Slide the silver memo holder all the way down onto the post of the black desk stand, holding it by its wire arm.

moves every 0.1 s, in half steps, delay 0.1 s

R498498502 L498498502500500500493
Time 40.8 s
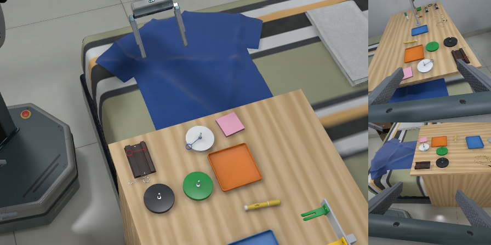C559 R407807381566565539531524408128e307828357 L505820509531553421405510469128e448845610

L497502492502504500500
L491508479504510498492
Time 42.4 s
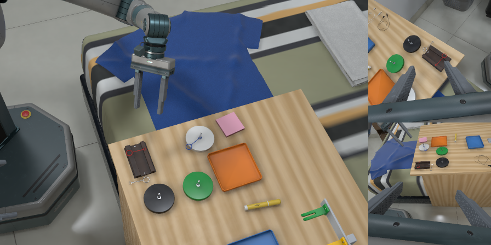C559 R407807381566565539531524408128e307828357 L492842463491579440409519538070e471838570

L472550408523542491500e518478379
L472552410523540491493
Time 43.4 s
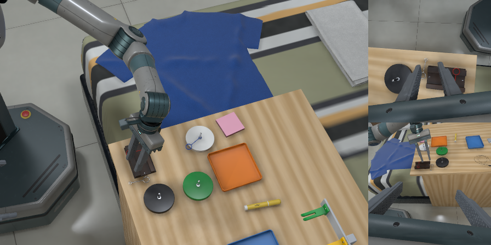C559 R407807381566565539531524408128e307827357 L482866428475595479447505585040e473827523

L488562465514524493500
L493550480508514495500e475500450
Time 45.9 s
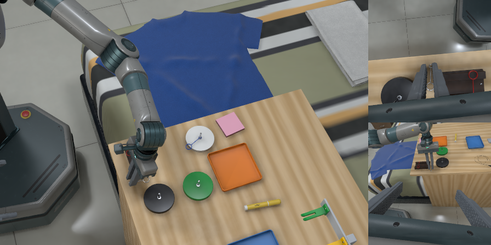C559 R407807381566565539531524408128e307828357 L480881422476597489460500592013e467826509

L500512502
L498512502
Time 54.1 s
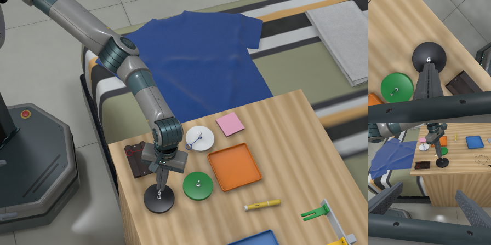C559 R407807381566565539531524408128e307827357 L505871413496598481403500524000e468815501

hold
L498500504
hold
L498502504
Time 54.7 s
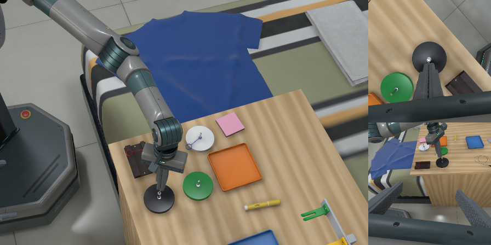C559 R407807381566565539531524408128e307827357 L505871413496598481403501524000e468815501

L500504504
L500504504
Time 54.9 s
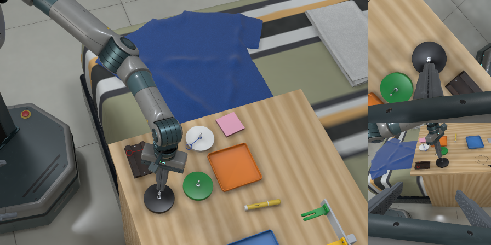C559 R407807381566565539531524408128e307827357 L505872413496598481403501524000e468816501

L500504504
L498504502
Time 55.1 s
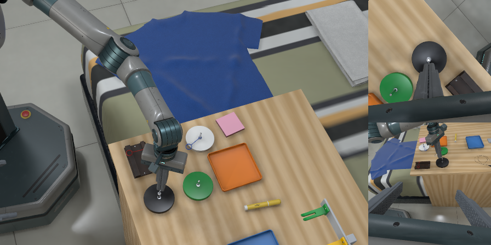C559 R407807381566565539531524408128e307827357 L505872413496598481403501524000e468816501

L498506502
L498508502
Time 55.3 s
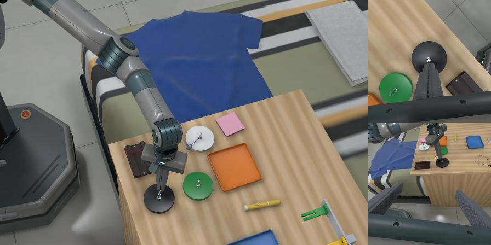C559 R407807381566565539531524408128e307827357 L505873413496598481403501524000e468816501

L500510504
L500512504
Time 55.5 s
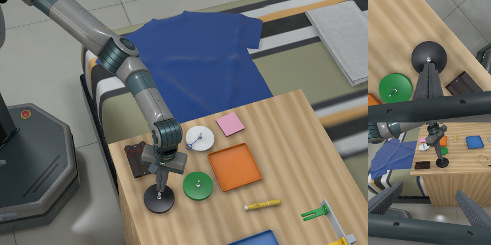C559 R407807381566565539531524408128e307827357 L505874413496598481403501524000e467816501

L500512504
L498514502
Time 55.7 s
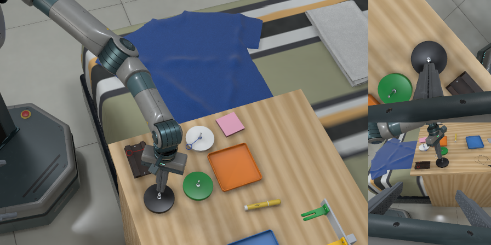C559 R407807381566565539531524408128e307827357 L505875413496598481403501524000e467817501

L498514502
L498512502
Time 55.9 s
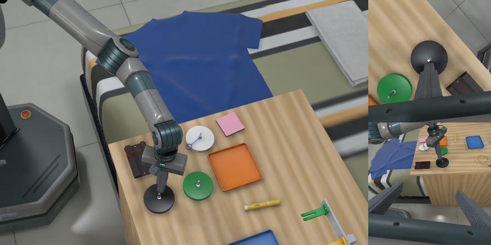C559 R407807381566565539531524408128e307827357 L505876413496598481403501524000e467817501

L498508504
hold
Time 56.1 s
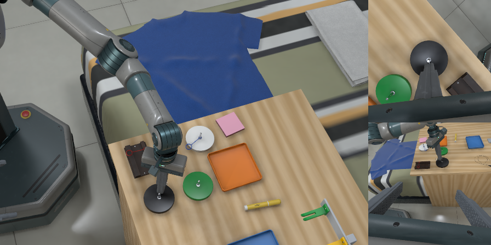C559 R407807381566565539531524408128e307827357 L505877413496598481403501524000e467817501

hold
hold
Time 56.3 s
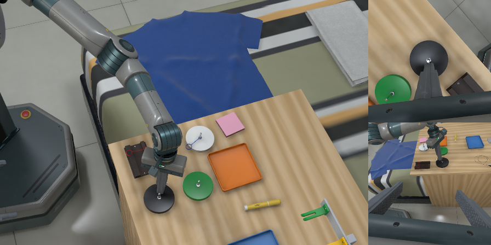C559 R407807381566565539531524408128e307827357 L505878413496598481403501524000e467818501

hold
L498502502
L498506502
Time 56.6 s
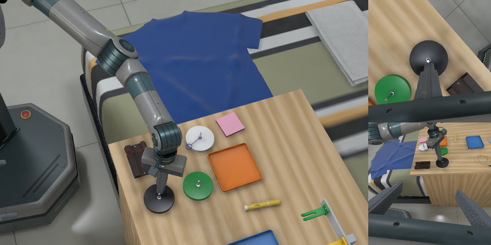C559 R407807381566565539531524408128e307827357 L505878413496598481403501524000e467818501

L498510504
L500510504
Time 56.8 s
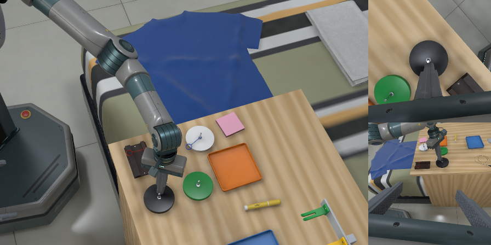C559 R407807381566565539531524408128e307827357 L504878413496598481403501524000e467818501

L500508504
L500506504
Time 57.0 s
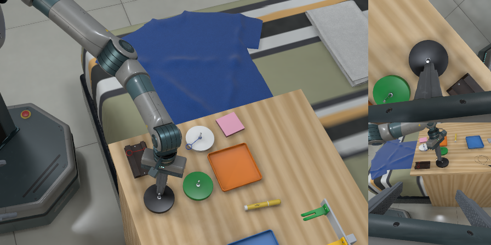C559 R407807381566565539531524408128e307827357 L505880413496598481403501524000e466818501

L498504502
L498504502
